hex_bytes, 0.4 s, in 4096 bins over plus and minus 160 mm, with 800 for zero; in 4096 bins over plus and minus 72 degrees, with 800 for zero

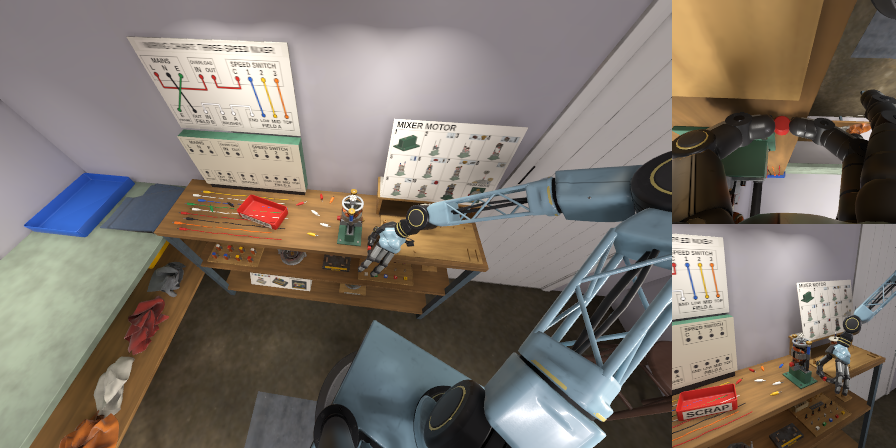R 133 806 452, -52 85 6, -13 -1 -99, 14, tips 0 -22 158, 30 96 176, 0 15 160, -30 96 176. Camera 805, 0 81 58, 100 0 0

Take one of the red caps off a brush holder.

8078027FE800800800E2B8007DA80080080080080084380A800800800
